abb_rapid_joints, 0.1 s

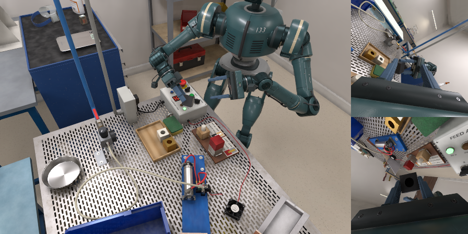R joints 40 40 -23 104 -92 72 102, 516 -132 189, 31 79 -53, -78 -11 -62, 43. L joints 41 29 -40 121 -131 40 54, 488 -23 266, 54 -83 -9, -54 -43 72, 60. Torso joints 328. Base. Camera 1222 174 892, -61 -30 -73, -45 89 1
T_ROB_R: MoveAbsJ [40.3,39.7,-23.5,104.0,-92.0,72.4,101.5], vmax, fine, tool0;
T_ROB_R: g_MoveTo 43.3;
T_ROB_L: MoveAbsJ [40.9,28.8,-40.0,120.8,-130.7,40.3,54.0], vmax, fine, tool0;
T_ROB_L: g_MoveTo 59.9;
Set_torso [327.9];
Set_base [0.0,0.0,0.0];

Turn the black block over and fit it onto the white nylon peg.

T_ROB_R: MoveAbsJ [36.1,38.3,-20.0,105.0,-87.8,68.4,103.0], vmax, fine, tool0;
T_ROB_R: g_MoveTo 33.4;
Set_base [0.0,0.1,0.0];
